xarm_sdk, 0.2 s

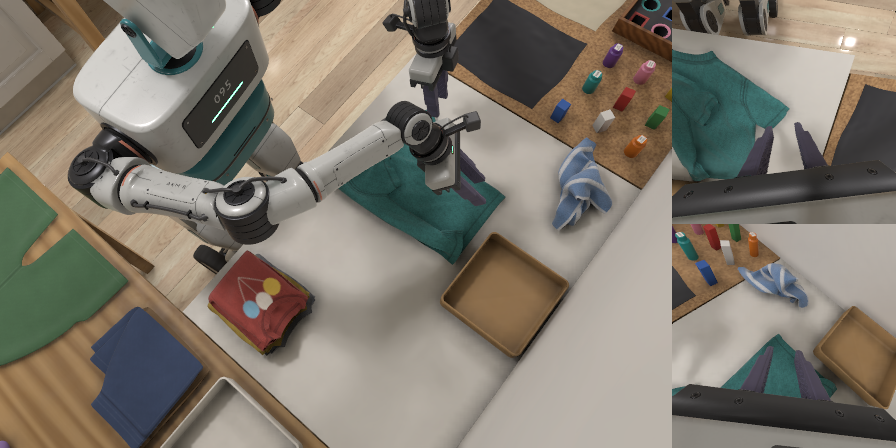R 619 138 69, 52 19 -83, 45 -89 8, 40. L 456 277 70, 16 -2 -99, -13 99 -4, 40. Base. Camera 692 -330 1065, -26 25 -93, 85 52 -10
right.set_servo_cartesian([619.1, 137.5, 68.7, 174.3, -33.4, 30.2])
right.set_gripper_position(265)
left.set_servo_cartesian([456.1, 277.1, 70.3, -177.6, 9.2, -172.2])
left.set_gripper_position(263)
base.move(0.0, 0.0, 0.0)

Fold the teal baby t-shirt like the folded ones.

right.set_servo_cartesian([631.4, 158.9, 56.6, 177.4, -36.0, 23.0])
left.set_servo_cartesian([445.1, 277.7, 57.3, -179.1, 9.8, -181.0])
base.move(-0.1, 0.0, 0.0)
